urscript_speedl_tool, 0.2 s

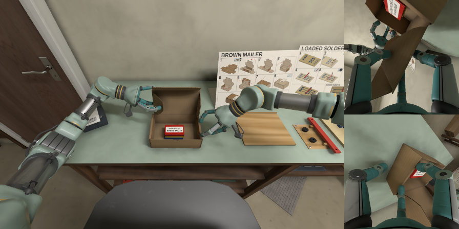R 152 534 382, -57 82 2, -82 -57 5, 70, tips 0 -43 146, 37 23 146, -37 21 146. L -60 457 477, 95 31 -2, -26 84 48, 52, tips 0 35 146, 31 -18 145, -28 -16 145. Base. Head 0 49. Camera 1461, 0 75 66, 100 0 0

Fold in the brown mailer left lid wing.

speedl(in_tool([0.000, 0.000, 0.000, 0.00, 0.00, 0.00]), a=5) # right
rq_move(156) # right
set_thumb([0.000, 0.000, 0.000]) # right
set_index([0.000, 0.000, 0.000]) # right
set_middle([0.000, 0.000, 0.000]) # right
speedl(in_tool([-0.001, -0.004, 0.011, 0.00, 0.00, 0.00]), a=5) # left
rq_move(170) # left
set_thumb([0.000, 0.000, 0.000]) # left
set_index([0.000, 0.000, 0.000]) # left
set_middle([0.000, 0.000, 0.000]) # left
set_base([0.000, 0.000, 0.00])
set_head([0.00, 0.00])
